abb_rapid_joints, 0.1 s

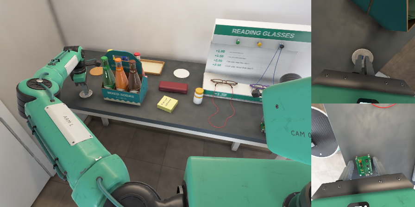R joints 94 53 -98 116 -90 84 -15, 513 -238 28, -1 0 -100, 98 -20 -1, 57. L joints 101 50 -119 47 109 -80 97, 700 609 34, 0 0 -100, -97 -23 0, 8. Torso joints 503. Camera -21 204 642, 72 4 -69, 5 -100 -1
T_ROB_R: MoveAbsJ [93.5,53.0,-98.2,116.3,-90.3,84.3,-15.2], vmax, fine, tool0;
T_ROB_R: g_MoveTo 56.6;
T_ROB_L: MoveAbsJ [100.8,50.5,-118.9,47.2,109.3,-79.6,96.8], vmax, fine, tool0;
T_ROB_L: g_MoveTo 8.1;
Set_torso [503.0];

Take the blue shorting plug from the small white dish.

T_ROB_R: MoveAbsJ [92.6,53.0,-99.0,116.1,-91.5,83.1,-15.1], vmax, fine, tool0;
T_ROB_L: MoveAbsJ [100.7,50.0,-121.9,47.0,111.6,-77.6,96.3], vmax, fine, tool0;
T_ROB_L: g_MoveTo 9.1;
Set_torso [506.2];
